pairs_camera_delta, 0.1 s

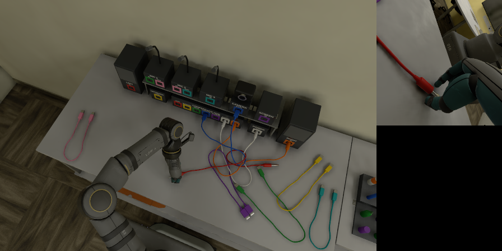R -51 187 1002, -14 44 89, 17 89 -42, 12, tips 13 22 104, 13 57 105, 6 37 57. Base. Camera 1000, -1 -42 -91

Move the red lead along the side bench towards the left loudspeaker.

grip=+1 thumb thumb_x=-1 thumb_y=-1 thumb_z=+0 index index_x=+0 index_y=-1 index_z=+0 middle middle_x=+0 middle_y=+0 middle_z=+4
